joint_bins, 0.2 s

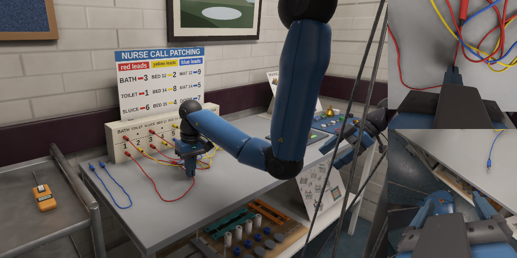R joints -24 -17 129 40 -94 -62, 284 34 882, -6 68 -73, 100 9 0, 94. L joints 59 -5 115 1 -108 -20, 253 490 806, 3 1 -100, 61 -79 1, 3. Torso joints 656. Base. Camera -560 358 1269, 93 14 -35, 15 -99 0

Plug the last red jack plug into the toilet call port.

128 128 128 128 128 128 255 130 125 130 128 128 124 0 128 128 128 128
